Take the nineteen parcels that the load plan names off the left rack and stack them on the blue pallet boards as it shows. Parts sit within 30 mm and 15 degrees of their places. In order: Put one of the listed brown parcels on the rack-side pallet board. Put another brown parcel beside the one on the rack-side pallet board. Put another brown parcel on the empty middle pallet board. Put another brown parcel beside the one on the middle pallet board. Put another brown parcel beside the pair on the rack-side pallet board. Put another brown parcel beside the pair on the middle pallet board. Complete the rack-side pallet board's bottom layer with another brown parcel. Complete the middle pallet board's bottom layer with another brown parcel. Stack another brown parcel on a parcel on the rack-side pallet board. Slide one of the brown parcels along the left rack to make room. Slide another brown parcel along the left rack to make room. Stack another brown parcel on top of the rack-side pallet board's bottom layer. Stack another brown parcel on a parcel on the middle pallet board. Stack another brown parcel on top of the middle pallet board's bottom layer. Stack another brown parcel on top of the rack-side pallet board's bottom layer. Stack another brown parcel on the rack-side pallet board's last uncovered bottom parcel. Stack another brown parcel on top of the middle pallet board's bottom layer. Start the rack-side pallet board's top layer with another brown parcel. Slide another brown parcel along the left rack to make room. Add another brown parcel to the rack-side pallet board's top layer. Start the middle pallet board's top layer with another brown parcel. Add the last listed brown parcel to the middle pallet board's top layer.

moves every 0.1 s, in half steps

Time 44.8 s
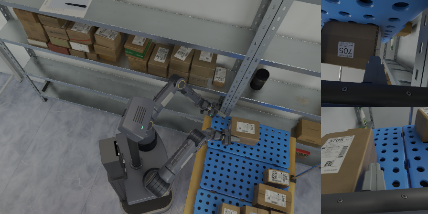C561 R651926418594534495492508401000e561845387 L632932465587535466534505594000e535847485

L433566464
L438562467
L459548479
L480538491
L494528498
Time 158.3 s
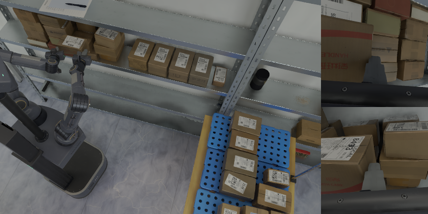C561 R384834539505524597600505494000e403791412 L336833542486534593401499486000e270788488

hold
hold
B500496500
B499489500
B498480500
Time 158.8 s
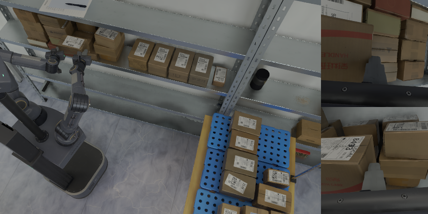C561 R385834538505524597600505494000e404790411 L337833542486534593401499486000e272788487

B497473500
B497465500
B496458500
B496450500
B495444500
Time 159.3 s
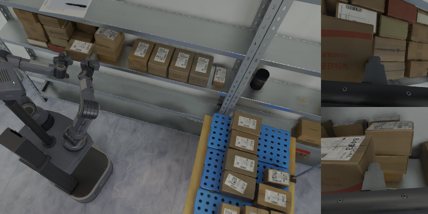C561 R401834527505524597600505494000e420790400 L353833531486534593401499486000e288788476

B495439500
B494436499
B494432499
B493427500
B493426500
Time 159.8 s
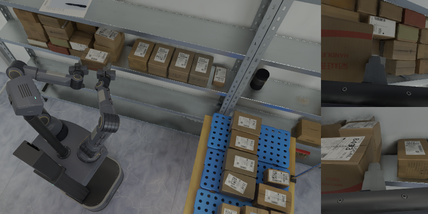C561 R429834508505524597600505494000e448790382 L382833512486534593401499486000e316788457

B493424500
B493424500
B493425500
B493428500
B494429500
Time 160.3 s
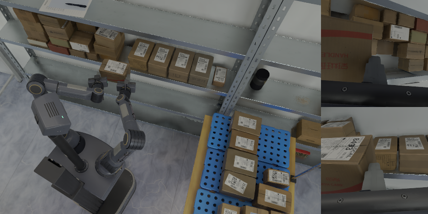C561 R461834486505524597600505494000e480791360 L414833490486534593401499486000e348788435

B494433500
B495438499
B495443499
B495448500
L512496493 B496454500
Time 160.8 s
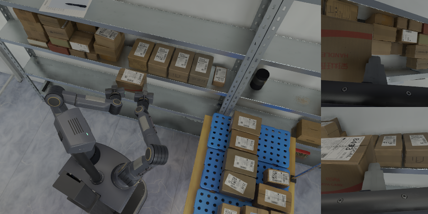C561 R488834469505524597600505494000e506791342 L440833472486534593401499486000e374788418

B497462500
B497470500
B498479500
B499486500
hold
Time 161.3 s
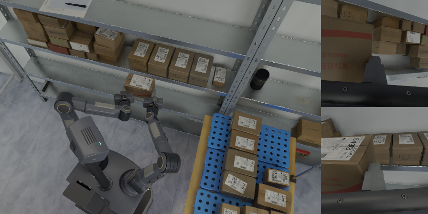C561 R499834461505524597600505494000e518791334 L452833464486534593401499486000e386788410

hold
hold
hold
hold
hold
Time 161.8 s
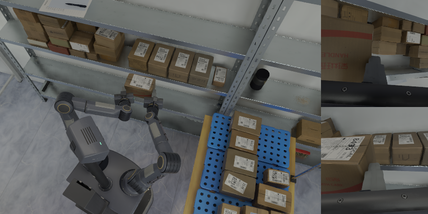C561 R500834461505524597600505494000e518791334 L452833464486534593401499486000e386788410

hold
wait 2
B501500498
B503500495
B505500492
B507500490
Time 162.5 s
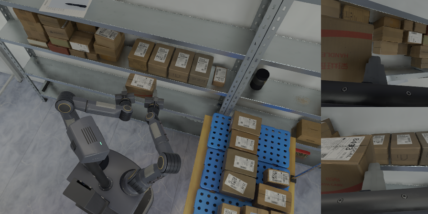C561 R502834461506524597600505493000e519791334 L454833465487534593401499487000e388788411

B508500488
B509500487
B510500485
B511500484
B511500484
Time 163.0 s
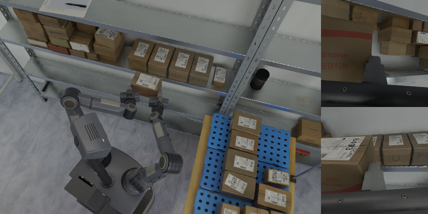C561 R509834461510524597599505488000e520791334 L462833467491534594400499491000e393788417

B510500484
B510500484
B510500485
B510499486
B508499488
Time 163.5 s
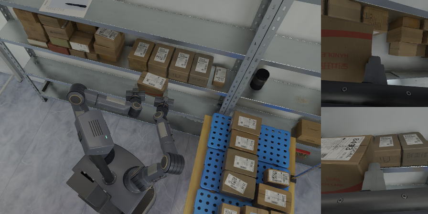C561 R519834461516524596598505482000e523790333 L472833470497534594400499497000e400788424

B506500490
B505500493
B504500495
hold
B501500498
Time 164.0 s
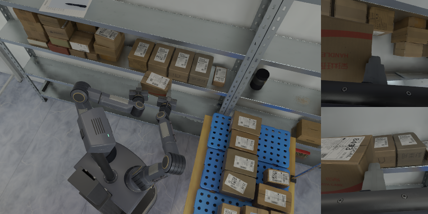C561 R523834461518524595598505480000e524790333 L477833471499534594400499500000e404788426

B501500497
B503500494
B505500492
B507500490
B509500488
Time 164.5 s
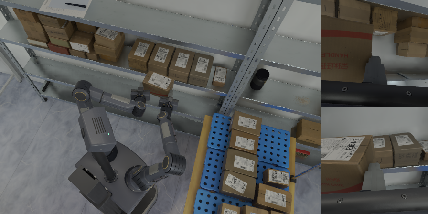C561 R527834460521524595597505478000e524791333 L480833472502534594400499502000e406788429

B510500486
B510500485
B510500484
B511500483
B511500483
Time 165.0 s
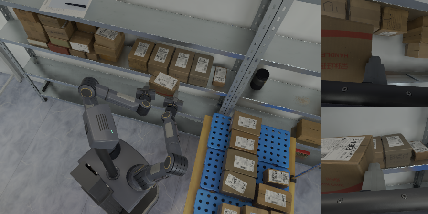C561 R535834459526524594596505472000e526791332 L490833473507534594400499507000e414788434

B510500485
B509500487
B509500487
B507500489
B505500492
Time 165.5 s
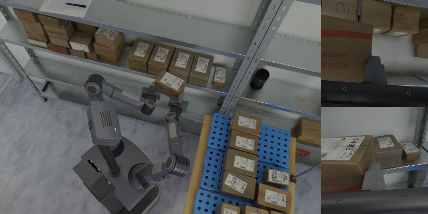C561 R543834458530524592595505468000e528790331 L498833474511534593401499512000e421788439

B504500494
hold
B501500498
B501500498
B503500495
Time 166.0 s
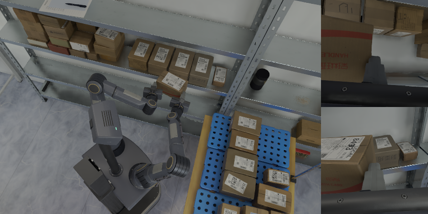C561 R546834458531524592594505466000e528790331 L501833474512534593401499514000e422788440

B505500493
B507499490
B508499488
B509500486
B510500485
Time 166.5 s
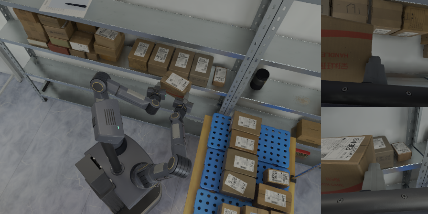C561 R552834456535524591593505463000e530791330 L508833474516534593402499517000e428788443

B511500485
B511500484
B510500484
B510500484
B510500485
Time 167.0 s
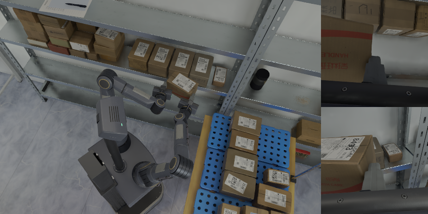C561 R560834454539524589591505458000e532791329 L517833475521534592403499522000e436788448

B509500486
B508500488
B507500490
B505500493
B503500495
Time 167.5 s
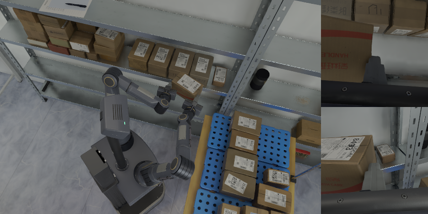C561 R567834452543524587589505454000e533790329 L525833474525534591404499527000e443788451

hold
B501500498
B502500497
B504500494
B506500491
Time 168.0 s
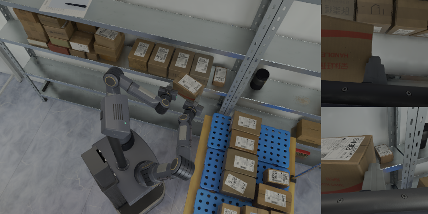C561 R569834451545524586588505453000e533791328 L527833474526534590404499528000e445788452

B507500489
B509499487
B510499486
B511500484
B510500484
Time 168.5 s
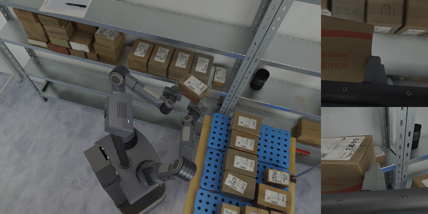C561 R577834448549524584586505449000e535791327 L536833473530534589405499532000e452788455

B510500484
B510500485
B510500486
B508500488
B507500490
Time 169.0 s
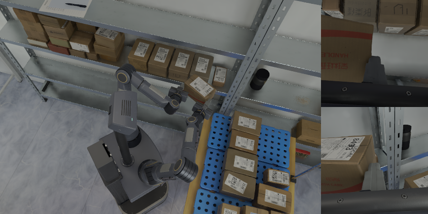C561 R584834445553524582583505445000e537791326 L544833472534534587407499537000e461788458

B505500492
B504500494
hold
hold
hold
